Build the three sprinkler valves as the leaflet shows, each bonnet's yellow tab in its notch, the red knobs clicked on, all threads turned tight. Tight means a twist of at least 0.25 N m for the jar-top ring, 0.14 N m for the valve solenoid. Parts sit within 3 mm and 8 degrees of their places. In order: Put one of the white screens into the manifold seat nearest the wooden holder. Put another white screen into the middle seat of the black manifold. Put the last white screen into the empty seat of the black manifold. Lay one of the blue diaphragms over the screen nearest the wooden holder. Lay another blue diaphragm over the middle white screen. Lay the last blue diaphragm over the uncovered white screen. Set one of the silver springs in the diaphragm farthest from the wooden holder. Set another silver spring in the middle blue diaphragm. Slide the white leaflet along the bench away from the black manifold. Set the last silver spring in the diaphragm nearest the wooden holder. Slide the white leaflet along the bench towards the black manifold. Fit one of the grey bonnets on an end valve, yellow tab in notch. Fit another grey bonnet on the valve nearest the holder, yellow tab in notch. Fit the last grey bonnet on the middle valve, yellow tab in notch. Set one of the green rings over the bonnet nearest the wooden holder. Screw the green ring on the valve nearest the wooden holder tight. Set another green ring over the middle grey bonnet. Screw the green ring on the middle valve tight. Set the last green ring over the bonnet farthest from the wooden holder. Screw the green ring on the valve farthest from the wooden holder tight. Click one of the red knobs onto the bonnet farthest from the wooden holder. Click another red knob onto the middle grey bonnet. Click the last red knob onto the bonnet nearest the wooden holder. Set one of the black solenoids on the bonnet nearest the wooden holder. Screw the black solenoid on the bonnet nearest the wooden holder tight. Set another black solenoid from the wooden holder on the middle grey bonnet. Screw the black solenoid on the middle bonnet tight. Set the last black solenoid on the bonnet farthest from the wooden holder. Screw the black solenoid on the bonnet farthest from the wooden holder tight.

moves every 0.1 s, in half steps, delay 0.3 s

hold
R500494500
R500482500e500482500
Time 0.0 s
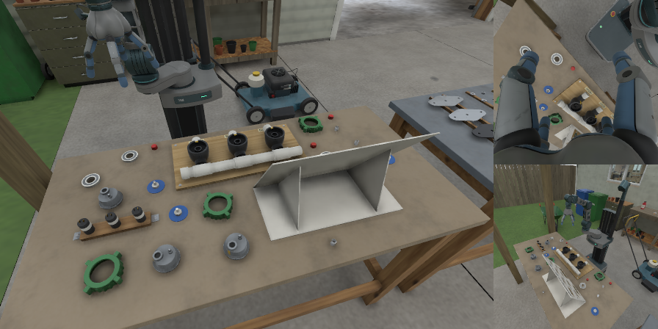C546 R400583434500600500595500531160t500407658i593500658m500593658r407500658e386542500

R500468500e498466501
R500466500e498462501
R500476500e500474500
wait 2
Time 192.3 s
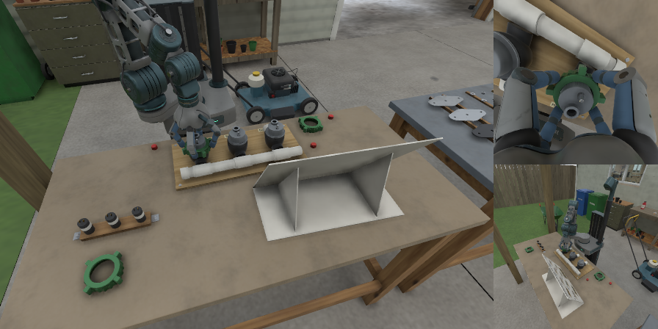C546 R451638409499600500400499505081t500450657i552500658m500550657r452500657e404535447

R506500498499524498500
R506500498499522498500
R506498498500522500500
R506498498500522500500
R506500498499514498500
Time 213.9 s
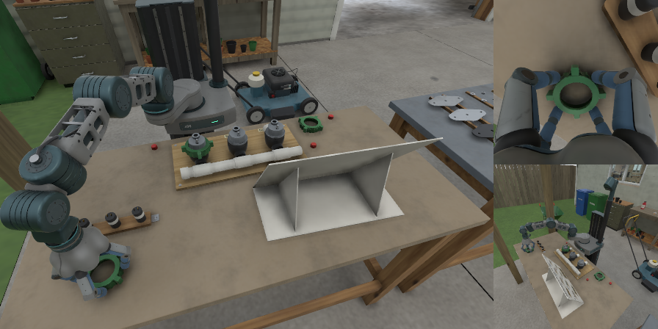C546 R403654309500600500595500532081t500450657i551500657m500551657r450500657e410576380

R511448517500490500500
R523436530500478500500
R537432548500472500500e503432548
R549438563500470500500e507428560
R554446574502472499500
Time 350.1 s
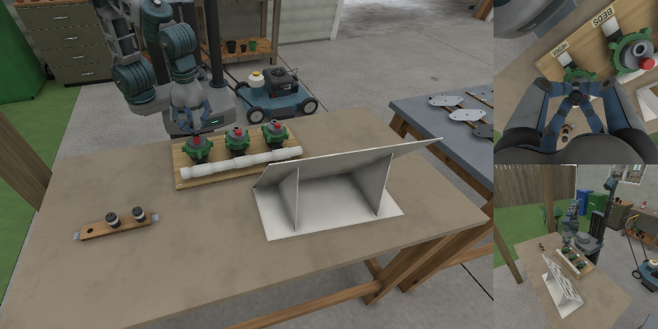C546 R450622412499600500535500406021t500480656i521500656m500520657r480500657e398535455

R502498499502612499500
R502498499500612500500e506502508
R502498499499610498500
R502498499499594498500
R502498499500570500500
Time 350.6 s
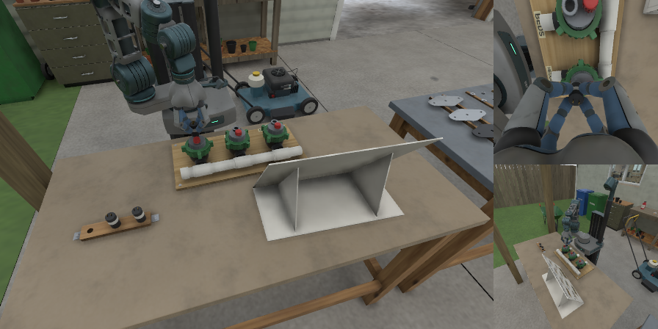C546 R451622412500600501436500424021t500480656i521500656m500521657r480500657e398535456

R502498499500538500500
R502498499500514500500
hold
hold
Rt500507497i488499494m501488494r511499494
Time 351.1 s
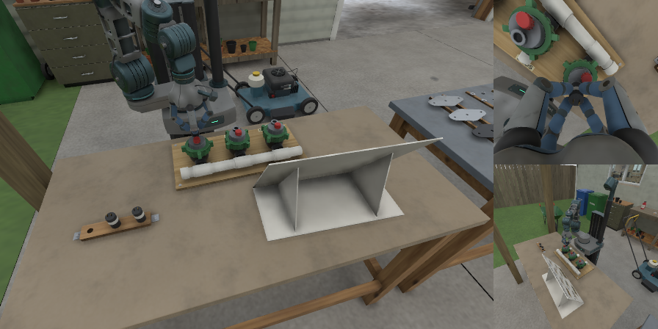C546 R451622412500600500403500478021t500480656i521500656m500521657r480500657e399536457

R502498499499492498500t500502499i496500498m500496498r504500498
R502498499499476498500t500499500i501500500m500501500r499500500
R502498499500458500500t500497500i503500500m500503500r497500500
R502498499500434500500t500496500i504500500m500504500r496500500
R499500498500412500500
R497500499500398500500i502500500
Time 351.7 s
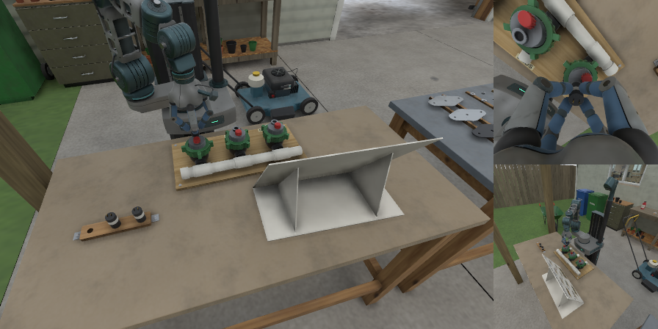C546 R451622412501600500404501471024t500479657i522500657m500522657r479500657e398536457

R500500500500394500500t500498500m500501500r498500500
R501500502501392502500i501500500m500501500r498500500
R500500500500392500500t500498500m500501500r498500500
R500500500500392500500t500498501i502500501
R500500500498390501500
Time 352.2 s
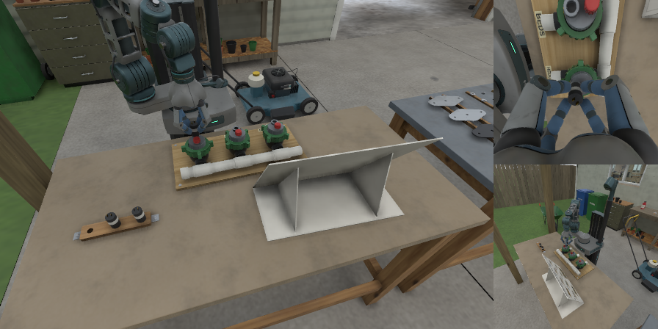C546 R451622412501600500455501411032t500475657i525500657m500526657r475500657e398535456

R500500500498390501500
R500500500500392500500m500501500
R500500500501392502500
R500500500501392502500
R500500500500392500500
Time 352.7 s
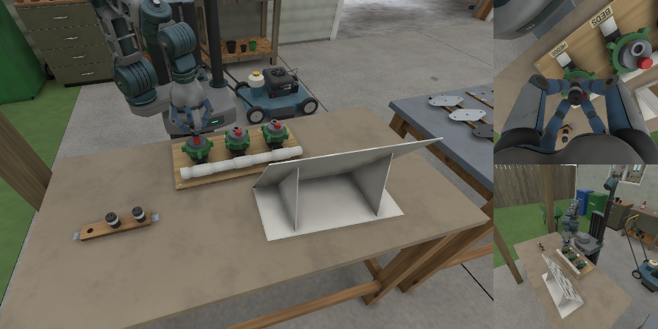C546 R451622412500600500552500415035t500472658i527500657m500527657r473500657e397535455

R500500500500392500500
R500500500498392501500
R500500500498392501500
R500500500500390500500
R500500500500390500500
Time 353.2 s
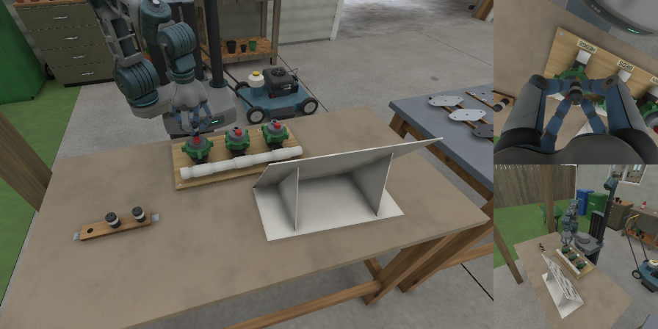C546 R451622412500600501600500499036t500472658i527500658m500527657r473500657e397535454

R500500500500392500500
R501500502500394500500
R500500500500396500500
R500500500498404501500
R500500500498424501500
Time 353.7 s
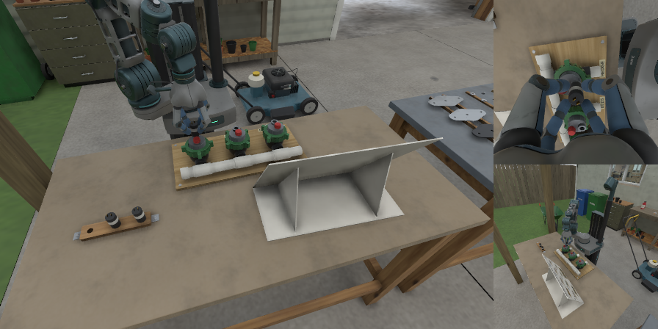C546 R451622412500600500553500585036t500472658i527500658m500527657r473500657e396536454

R500498500500444500500
R500500500500470500500
R500500500500490500500
hold
hold
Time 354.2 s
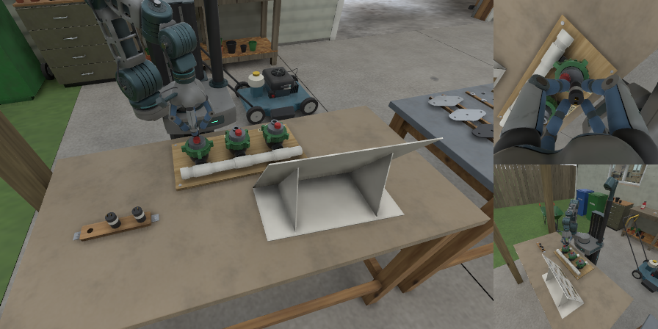C546 R451622412500600500477500597036t500472658i527500658m500527657r473500657e396536453

R500500500500502500500t500506500i494500500m500495500r505500500
R500500500500504500500t500512500i488500500m500489500r511500500
R500500500500506500500m500489501
R500500500500510500500t500502499i495500498m500496499r503500499
R500500500500530500500t500505495i489500493m500491494r508500495
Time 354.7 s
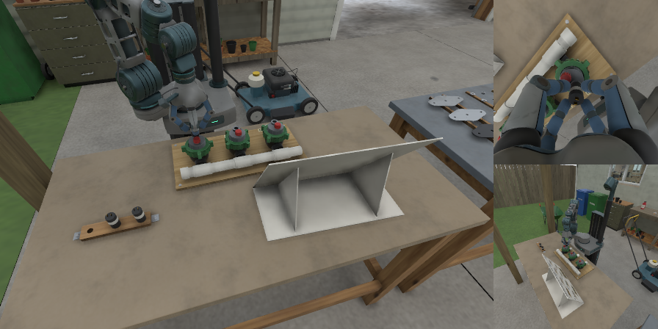C546 R451622412500600500473500596031t500476658i525500658m500525657r475500657e396536453

R500502500500556500500t500510493i482500489m500484490r515500491
R500500500500584500500t500509495i484500491m500486492r514500492e504496507
R500498500500604500500t500510495i483500491m500485492r514500492
R501498502499612498500
R500498500500614500500
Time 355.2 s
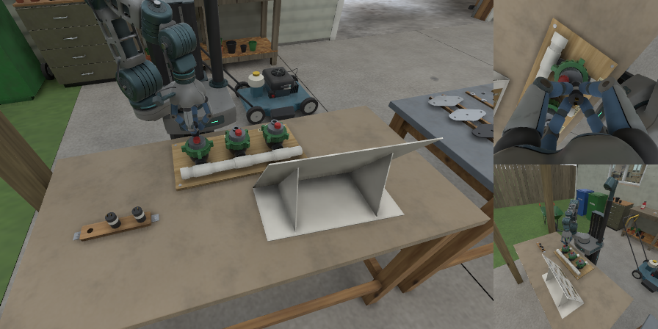C546 R451622412499600500505500600022t500480656i521500657m500521657r480500656e396536453

R501498502500614500500t500509496r514500493
R501498502500614500500
R501498502500614500500
R501498502500614500500
R503498501500612500500
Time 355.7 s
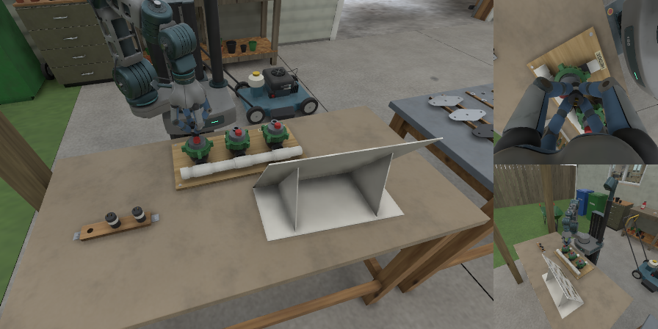C546 R451622412500600500589500546021t500480656i521500657m500520656r480500656e397535454

R503498501500612500500
R503498501500614500500
R503498501500614500500e504500509
R503498501499614498500
R503498501499612498500
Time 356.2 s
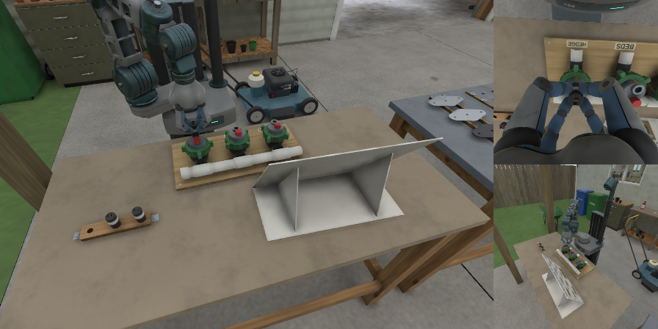C546 R451622412499600500583501445021t500480656i520500657m500520656r480500656e397535454

R502498499500602500500
R502498499500590500500
R502498499499570498500
R502496499499548498500
R502496499500534500500
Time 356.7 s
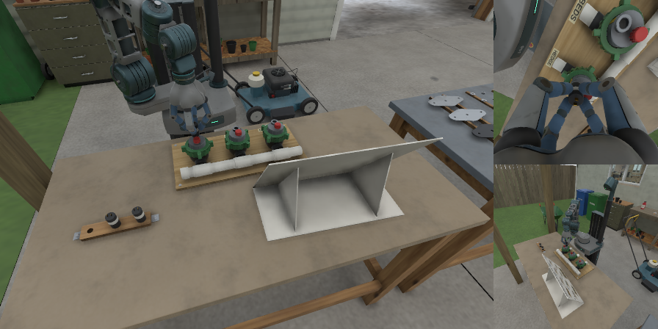C546 R451622412499600500498500400021t500480656i520500657m500520656r480500656e398535455

R502498499500526500500
R502498499500524500500
R502496499499524498500
R502496499499524498500
R502496499500522500500
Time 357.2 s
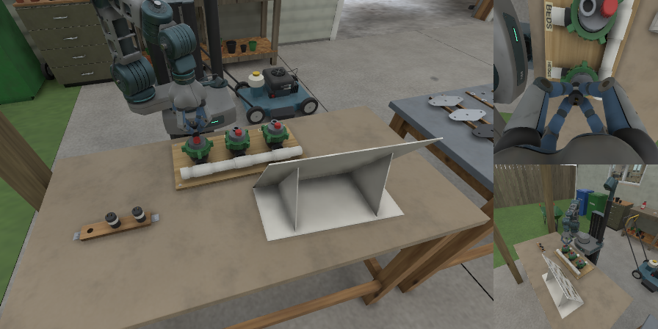C546 R451622412500600500459500409021t500480656i520500657m500520656r480500656e398536456

R502498499500522500500
R502498499500524500500
R502496499500524500500
R502496499500524500500
R502496499499524498500i484499492r515499492
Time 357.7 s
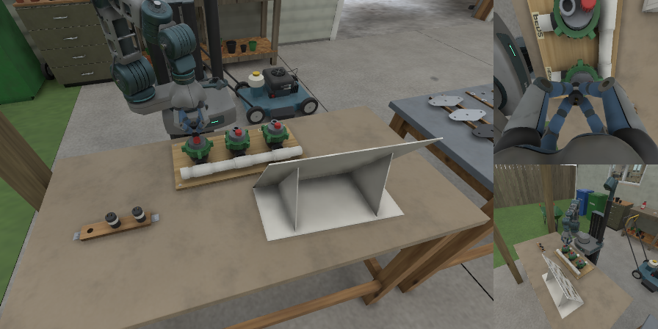C546 R451622412500600500440500420021t500480656i520500657m500520656r480500656e398536456

R502496499499524498500
R502496499500524500500
R502496499500524500500i484499491r515499492
R502496499500524500500i484499491r515499492
R502496499500524500500i484499492r515499492
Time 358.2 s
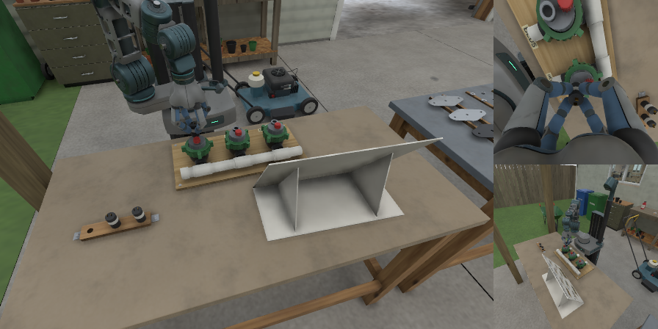C546 R451622412500600500423500436021t500480656i520500657m500521656r480500656e398536456

R502496499500524500500i484499492r515499492
R502496499500522500500i484499492r515499492e503502508
R502496499500518500500i484499492r515499492
R502496499499512498500i484499492r515499492
R502496499499508498500t500508496i483499491r515499492
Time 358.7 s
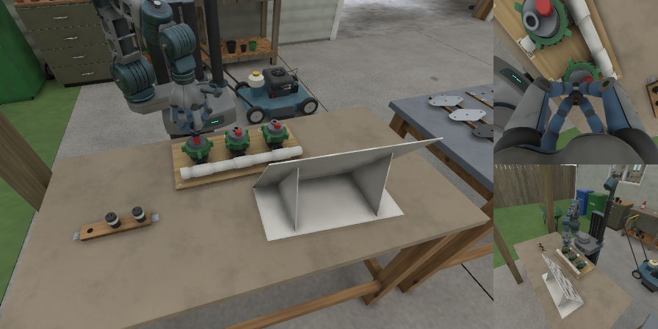C546 R451622412500600500411500454022t500480656i521500657m500521656r480500656e398536456

R500500500500498500500i484499492m500484492r515499492
Ri484498492r515499492
Ri484498492r515498493
Ri484498492r515498493
Ri484498492r515498493
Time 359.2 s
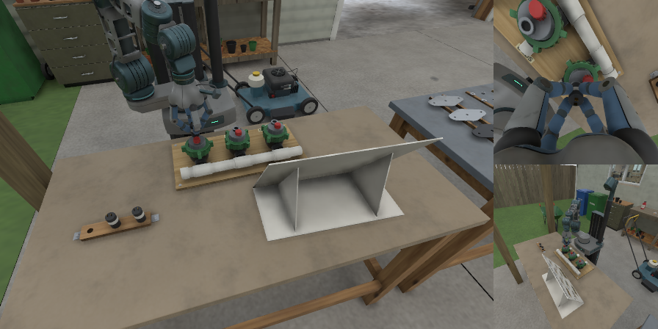C546 R451622412500600500409500459021t500480656i521500657m500521656r480500656e399536457

Rt500506498i488499495m500489495r511499495
Rt500502500i497500499m500497499r503500499
R502498499t500499500i501500500m500501500r499500500
R502496499t500497500i503500500m500503500r497500500
R500494500t500494500i506500500m500505500r495500500
R500484500t500491500i509500500m500509500r491500500
R496472498
R489456488m500505500
R479446473501498502500
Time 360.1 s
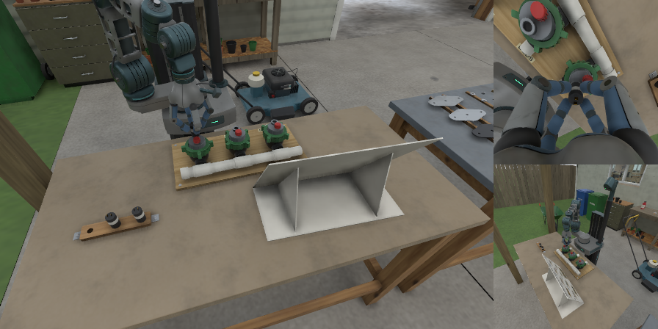C546 R451621412500600500409500459031t500475657i525500657m500525657r475500657e399536457

R463456448501488502500
R447476427500474500500
R437494417500460500500
R436502415498450501500
R438510414498438501500
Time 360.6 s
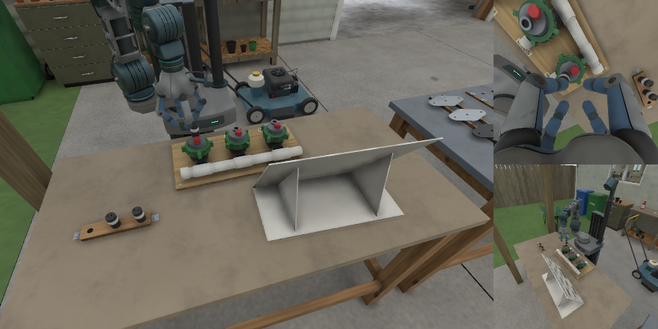C546 R445610403500600501412500453043t500469657i531500657m500531657r469500657e397536457

R439516416498428501500
R437520417498422501500
R439524416498422501500
R440528417498422501500
R441530419498422501500
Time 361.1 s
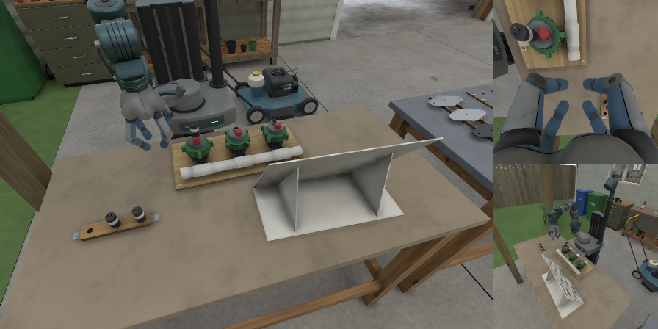C546 R428612381500600501450501414043t500469657i531500657m500532657r469500657e399537448

R441534419496424501500e494532437
R442540421496424501500
R442546424498426501500
R448550426498432501500
R459554438498442501500
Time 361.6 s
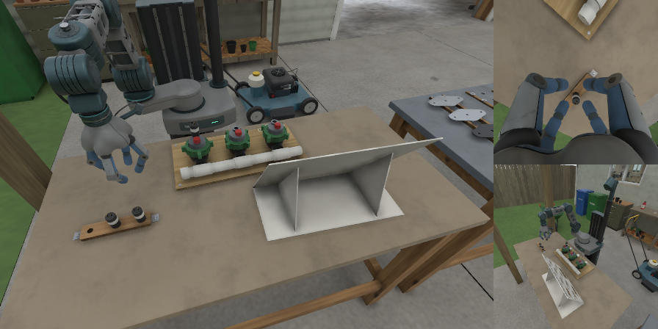C546 R411619359501600500519500402043t500469657i531500657m500532657r469500657e399543431

R468552456497452502500
R482542476497466502500
R495530489498476501500
R499516496
hold
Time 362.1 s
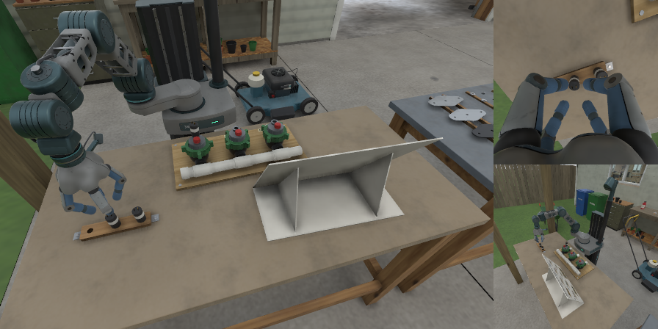C546 R399632343500600500567500426043t500469657i531500657m500532657r469500657e396552415

hold
R501504502i499500500
R501520502i497500499m500498499r502500499
R500536500t500504498i491500497m500492497r508500497
R499544498t500501500i498500499m500498500r502500500
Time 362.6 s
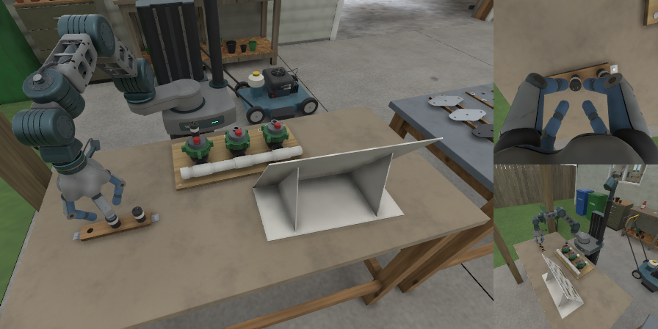C546 R399635342500600500573500431043t500469657i531500657m500532657r469500657e396554413

R500542500t500504499i493500498m500493498r507500498e497518495
R501532502t500508498i488500496m500488496r512500496
R500520500t500499501i501500501m500501501r499500501
R500510500t500496502i507500503m500506503r493500503
Ri510500504m500510504r491500504
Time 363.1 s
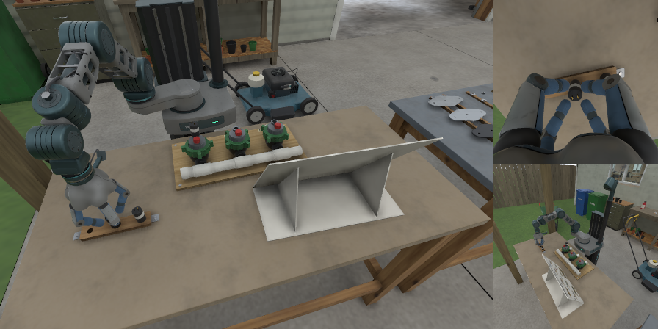C546 R399645343500600500573500431034t500473656i524500655m500525655r475500655e396557411

Ri506500502m500505502r495500502
Rr499500501
Rt500505500i494500500m500494500r506500500
Rt500511500i487500500m500488500r513500500
Rt500512500i487500500m500488500r513500500
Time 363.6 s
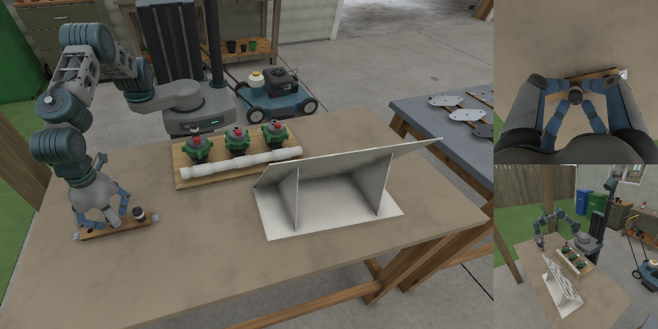C546 R399647343500600500573500431040t500471657i530500658m500530658r470500658e396558411

Rt500501500i497500499m500497499r503500499
Rt500504497i493500495m500492495r508500495
Rt500509494i486500491m500486491r515500491
Rt500511494i482500490m500483491r518500490
Ri483500492r517500491
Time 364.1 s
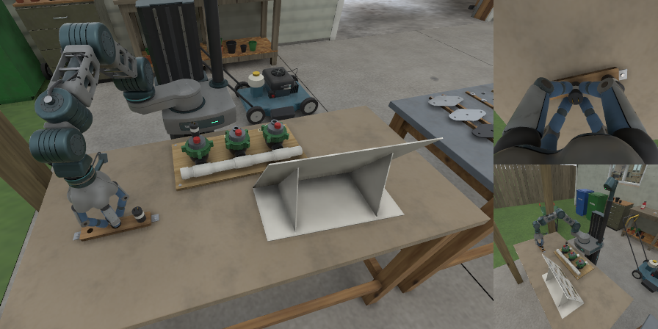C546 R399647343500600500573500431025t500478658i522500658m500522658r478500658e396558411

hold
hold
R500484500i484500492
R500466500
R506442506
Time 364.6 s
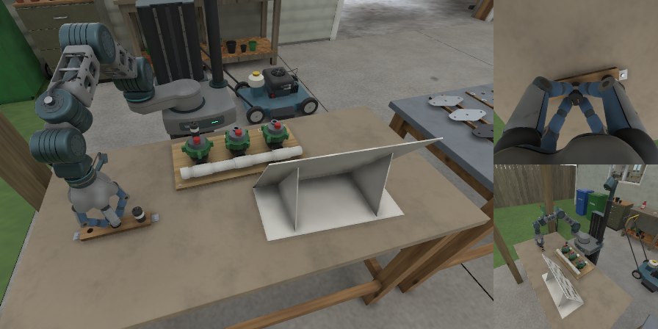C546 R399647342500600500573500431021t500480656i520500657m500520656r480500657e396558411

R516426513500498500500
R536422532500488500500
R554428548500474500500
R566438562500462500500
R572450568502452499500
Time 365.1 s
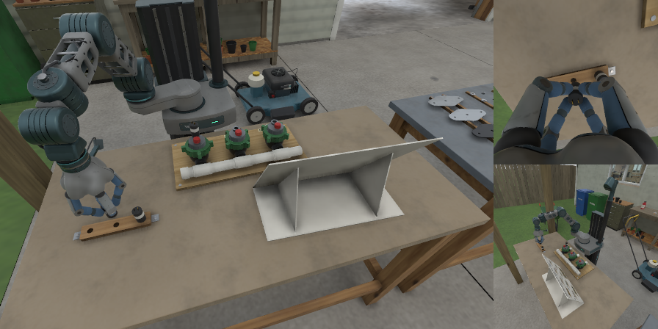C546 R401634344500600499574500432021t500480656i520500657m500520656r480500657e396554414

R576460570503438501500
R578464570503428501500
R581470574502422499500
R579474575502422499500
R578478573502422499500
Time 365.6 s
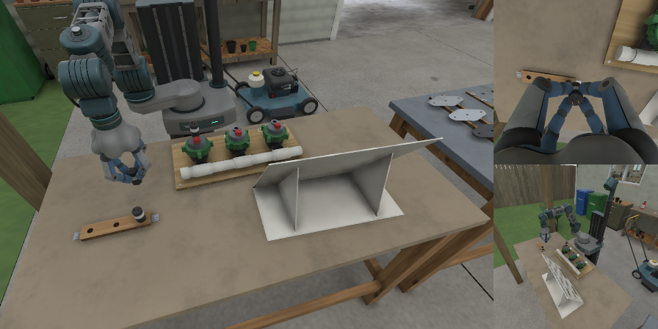C546 R420619361500600499596500471021t500480656i520500657m500520656r480500657e401544430

R581480574503424501500
R583482574501424502500
R583484574500424500500
R581486574502422499500e511500519
R581490574502422499500
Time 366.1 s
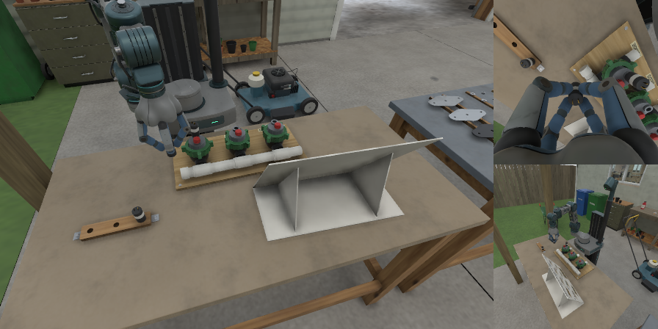C546 R441613381500600500591500541021t500480656i520500657m500520656r480500657e404539442

R582492575502424499500
R583494574502424499500
R581496574503428501500
R578498573502432499500
R572502565500442500500
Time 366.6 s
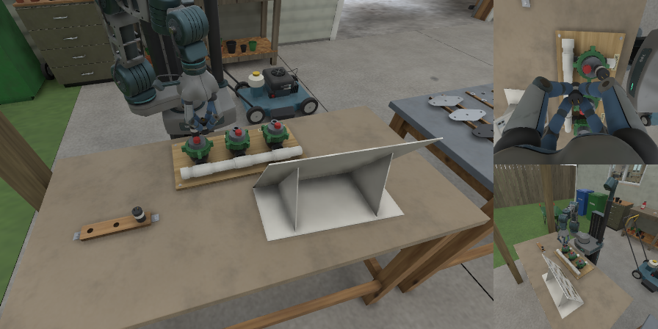C546 R464610402500600500540500591021t500480656i520500657m500520656r480500657e407537447

R560506554500454500500
R542510537502466499500
R524510522502476499500
R509506511
hold
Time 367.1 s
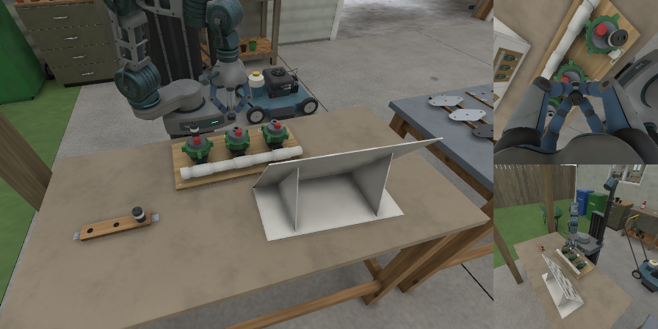C546 R482610419500600500487500599021t500480656i520500657m500520656r480500657e415537445

R500500500
hold
R500502500500496500500
R500516500500480500500
R501532497500464500500e506504506
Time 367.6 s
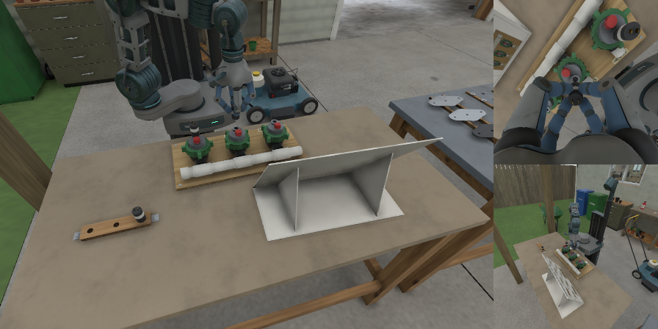C546 R484612421500600500480500598021t500480656i520500657m500520656r480500657e417537444

R501536497500460500500
R500528500499464498500
R502520499499474498500
R502514499500484500500t500509496i484499492m500485493r517499491
hold
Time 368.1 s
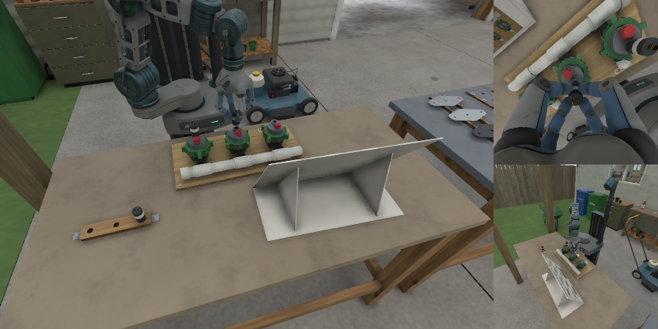C546 R485618421500600500456500590021t500480656i520500657m500520656r480500657e418538444

hold
hold
R502500499499532498500
R502500499499566498500i484499492r517499492
R502500499500594500500i484499492r517499492
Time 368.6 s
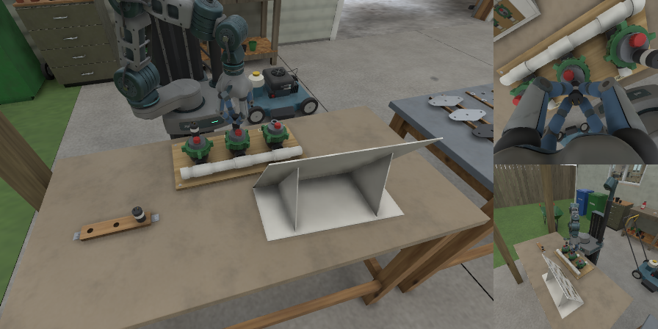C546 R484621421500600500447499585021t500480656i520500657m500520656r480500657e419538444

R502500499500608500500i484499492r517499491
R500500500500616500500i484499492r517499491
R500500500500618500500i484499492r517499491
R500500500500616500500i484499492r517499491
R500500500500614500500i484499492r517499491
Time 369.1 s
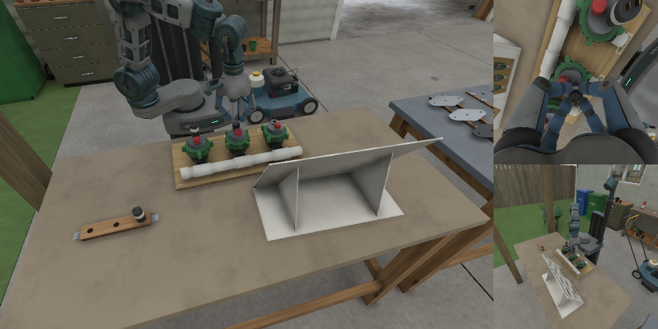C546 R484621421500600500517500599021t500480656i520500657m500520656r480500657e418538445

R500500500502616499500i484499492r517499491
R501500502502616499500i484499492r517499491
R501500502500616500500i484499492r517499491e501498494
R501500502500614500500i484499492r517499491
R501500502500614500500i484498492r517498491
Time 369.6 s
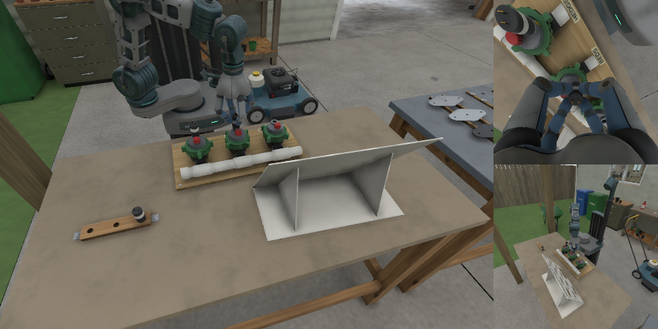C546 R484621421501600500595499530021t500480656i520500657m500520656r480500657e418539445

R501500502500616500500i484498492r517498491
R501500502502616499500i484498492r517498491
R501500502502614499500i484498492r517498491
R501500502500614500500i484498492r518498491e501498494
R503500501500616500500i484498492r518498491
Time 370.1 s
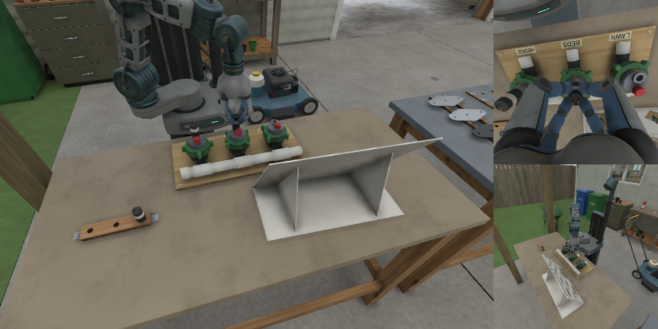C546 R484621421500600499572500430021t500480656i520500657m500520656r480500657e419539445

R503500501500616500500i484498492r517498491
R503500501500616500500i484498492r518498491
R503500501500614500500i484498492r518498491
R503500501499612498500i484498492r518498491e499496498
R503500501499594498500i484498492r518498491
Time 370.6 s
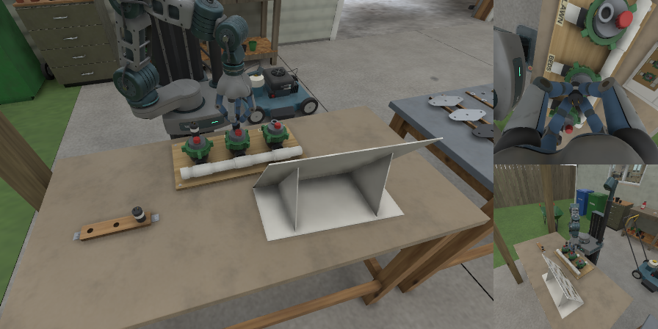C546 R484621421499600500472500404021t500480656i520500657m500520657r480500657e419539445

R503500501500572500500i484498492r518498491
R503500501500540500500i484498492r518498491
Ri484498492r517498491
Ri484498492r518498491
R503500501499500498500i484498492r518498491
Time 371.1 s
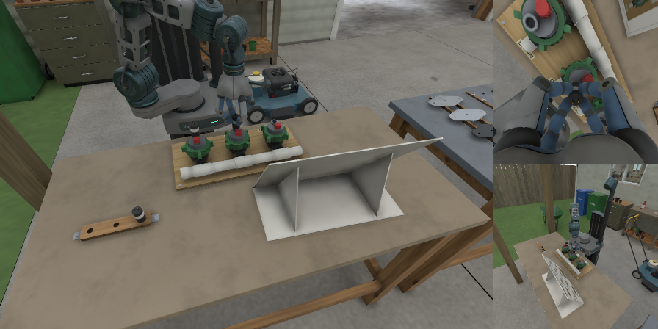C546 R484621421499600500410499457021t500480656i520500657m500520657r480500657e419539445

Ri484498492r518498491
Ri484498492r518498491
R500500500500500500500i484498492r517498491
Ri484498492r518498491
Ri484498492r518498491
Ri484498492r518498491
Rt500508497i486498494m500487494r515498493
